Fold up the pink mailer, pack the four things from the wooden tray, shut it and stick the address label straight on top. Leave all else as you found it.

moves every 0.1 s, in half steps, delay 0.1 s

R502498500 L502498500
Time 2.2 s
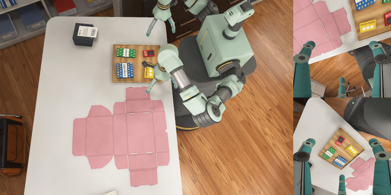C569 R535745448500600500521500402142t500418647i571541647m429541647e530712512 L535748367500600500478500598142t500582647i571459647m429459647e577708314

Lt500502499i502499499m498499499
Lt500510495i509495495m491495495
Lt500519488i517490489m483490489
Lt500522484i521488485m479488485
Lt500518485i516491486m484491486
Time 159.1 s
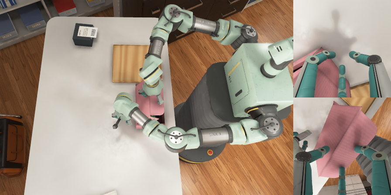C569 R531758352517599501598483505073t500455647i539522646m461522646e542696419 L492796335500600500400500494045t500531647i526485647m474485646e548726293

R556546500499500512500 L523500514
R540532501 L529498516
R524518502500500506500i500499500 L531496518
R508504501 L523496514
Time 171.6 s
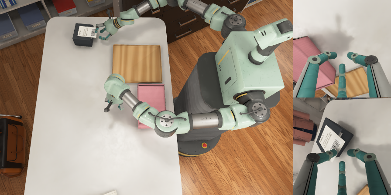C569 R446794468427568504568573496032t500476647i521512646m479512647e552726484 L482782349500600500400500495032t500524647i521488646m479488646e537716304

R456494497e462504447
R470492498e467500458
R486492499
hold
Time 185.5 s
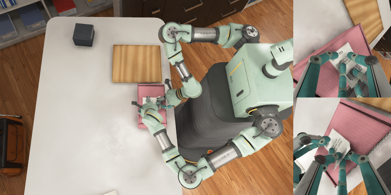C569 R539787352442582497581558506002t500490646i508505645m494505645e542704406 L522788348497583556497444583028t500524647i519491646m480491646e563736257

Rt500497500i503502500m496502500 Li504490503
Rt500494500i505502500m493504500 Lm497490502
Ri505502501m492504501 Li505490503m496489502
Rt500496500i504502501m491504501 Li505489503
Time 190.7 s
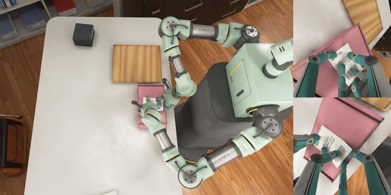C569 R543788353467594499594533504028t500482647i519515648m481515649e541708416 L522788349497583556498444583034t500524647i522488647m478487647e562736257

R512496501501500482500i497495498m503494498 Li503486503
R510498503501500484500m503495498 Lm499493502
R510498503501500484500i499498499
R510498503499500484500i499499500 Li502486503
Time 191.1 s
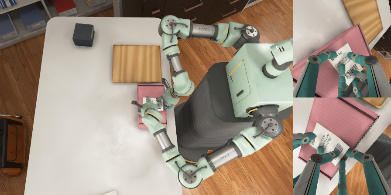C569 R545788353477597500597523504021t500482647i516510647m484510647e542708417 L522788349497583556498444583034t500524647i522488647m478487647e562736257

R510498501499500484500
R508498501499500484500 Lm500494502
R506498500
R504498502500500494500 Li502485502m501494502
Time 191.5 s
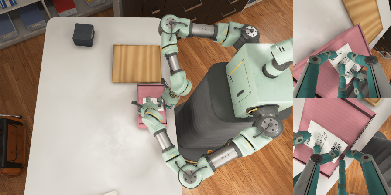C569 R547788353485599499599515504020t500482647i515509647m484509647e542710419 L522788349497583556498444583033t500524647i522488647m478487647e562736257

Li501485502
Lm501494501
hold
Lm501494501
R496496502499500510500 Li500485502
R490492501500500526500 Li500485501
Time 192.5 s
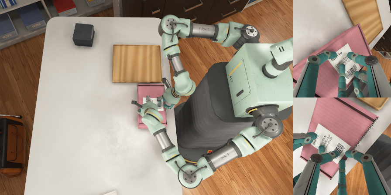C569 R544786353466594499594534504020t500482647i515509647m484509647e542705414 L522788349497583556498444583033t500524647i522488646m478488647e562736257

R462510499498500530500
R474526500499500518500
R492528501500500506500 Lm502494501
R506520502500500498500
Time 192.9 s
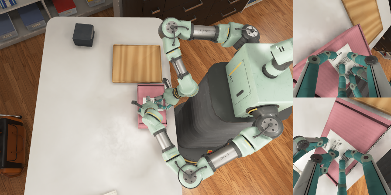C569 R537788353451587498587549503020t500482647i515509647m484509647e541707411 L522788349497583556498444583032t500524647i522488646m479488647e562736257

R516510503501500492500 L506508498m502494501
R520506503501500488500i501503501 L506494498i498485502
R522504504501500486500i501505501m499504501 L510490507
R524504502501500486500i502506502m499506502 L513490521i499487502
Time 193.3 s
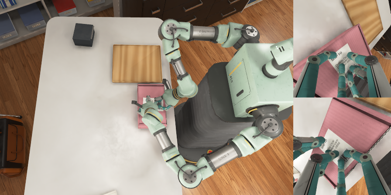C569 R539789353454589498589546503016t500482647i514505645m485505645e541708412 L522787349497583556498444583033t500524647i520485647m481485647e562736257

R522502502i502507502m498507502 L514500525i500490502m499502500
Ri503507503 L515510519i500494501m498505499
R512502505500500496500i503508503m497508503 L509520511i501498501
R506504504i504508503 L508526507i501499501
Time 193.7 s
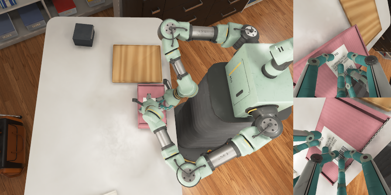C569 R542789352458591498591542504016t500482647i514506645m486507645e541708412 L523786351496583556497444583035t500524647i518479647m480486647e561735258

Rm496507503 L508526507i502499501
L508522507i503498502
Ri505508503m496507503 Li505494503
Rm495508503 Li506494504
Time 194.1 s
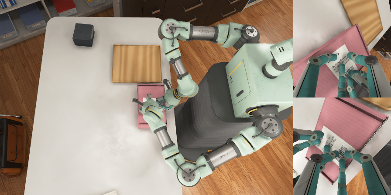C569 R542789352459591498591542503017t500482647i514507646m486508646e541708413 L523788351496583556497444583029t500524647i516487645m480489646e561736259

Li508494504
Ri506509503 Li509494504m499499501
Rm494508503 Li510493504
Li510493505
R506502504t500495500i511511503m489511503 L506508504t500505500i516490505m493495502
R506486504t500487500i520516502m480516502e500482502 L506490504t500513500i526484503m484489501
R505464512t500480500i530522500m470521500e503470510 L504470496t500515500i532481502m479486501
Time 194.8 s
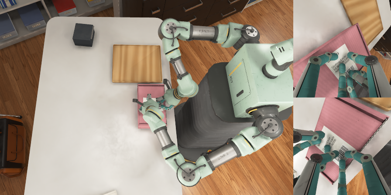C569 R542789352459591498591541503024t500479647i516510646m484510646e541707413 L524788352497583556497444583031t500527647i518488645m479489646e561736259

R499444546t500484499i530520498m471520498e509450549 L503448462i531481501m480487500
R492430584t500491500i512505499m490504499 L506436422i522485499m492495500
R480428613i497494500m504494500 L510428390i500500499m502502500
R471434624i491491501m508491501 L517432379i488508500m505504500
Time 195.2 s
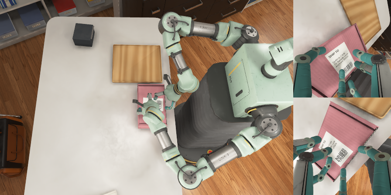C569 R541781361459591498591541503079t500461647i544528646m457528646e544698425 L524781344498583556497444583080t500540647i550469647m460476647e565731251

R459442627m506494500 L519440373i486510500
R450448631 L519446371
R446450630m502499500e574470646 L517448371i495503500
R449456621i499499500 L515454381m501500500
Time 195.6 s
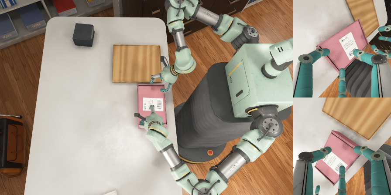C569 R534771382459591498591541504065t500460647i536521647m464520647e553692451 L526771323497583556497444583066t500540647i536479647m464480647e576724236

R466468584 L512468417i499501500
L507482456
hold
hold
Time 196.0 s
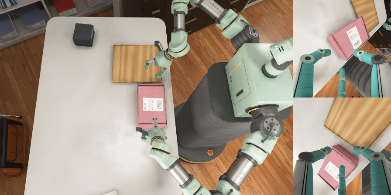C569 R528766395459591498591541504064t500460647i535520647m465520647e560690462 L528766310498583556497444583064t500540647i535480647m465480647e582721230

R500498500
hold
hold
hold
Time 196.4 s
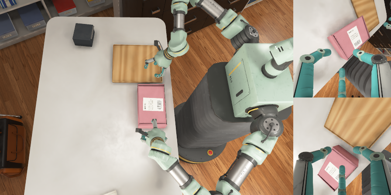C569 R528766395459591498591541504064t500460647i535520647m465520647e560690462 L528766310498583556497444583064t500540647i535480647m465480647e582721230

R504496500
R504496500
L502498502
hold
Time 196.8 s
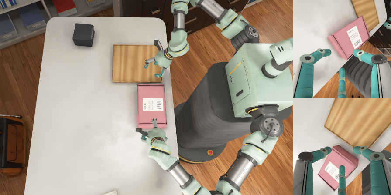C569 R528766395459591498591541504064t500460647i535520647m465520647e560690462 L528766310498583556497444583064t500540647i535480647m465480647e582721230

hold
hold
hold
hold
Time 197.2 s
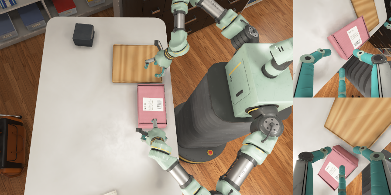C569 R528766395459591498591541504064t500460647i535520647m465520647e560690462 L528766310498583556497444583064t500540647i535480647m465480647e582721230

hold
hold
hold
hold
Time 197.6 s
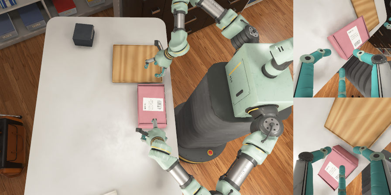C569 R528766395459591498591541504064t500460647i535520647m465520647e560690462 L528766310498583556497444583064t500540647i535480647m465480647e582721230

done
